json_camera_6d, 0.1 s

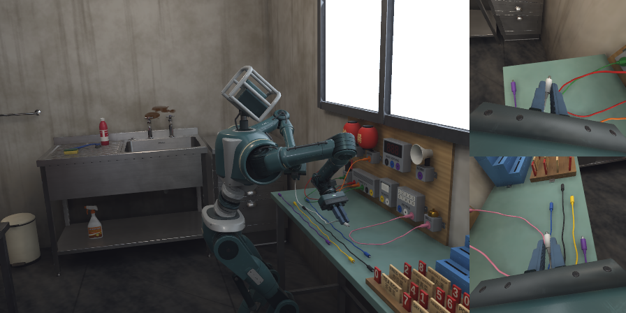R 435 255 1714, 34 76 -55, -91 13 -39, 12. L 321 109 2243, 19 48 85, 97 2 -22, 11. Base. Camera 717, -4 -98 -22
{"right": {"position": [0.435, 0.255, 1.714], "rotation": [0.225, -0.633, -0.741, -0.914, 0.127, -0.385], "gripper": 0.012}, "left": {"position": [0.321, 0.109, 2.243], "rotation": [0.122, -0.875, 0.469, 0.974, 0.016, -0.224], "gripper": 0.011}, "base": [0.000, 0.000, 0.000]}

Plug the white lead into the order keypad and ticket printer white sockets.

{"right": {"position": [0.446, 0.225, 1.713], "rotation": [0.299, -0.644, -0.704, -0.853, 0.150, -0.499], "gripper": 0.000}, "left": {"position": [0.334, 0.078, 2.203], "rotation": [0.195, -0.873, 0.447, 0.943, 0.041, -0.330], "gripper": 0.000}, "base": [0.000, 0.000, 0.000]}
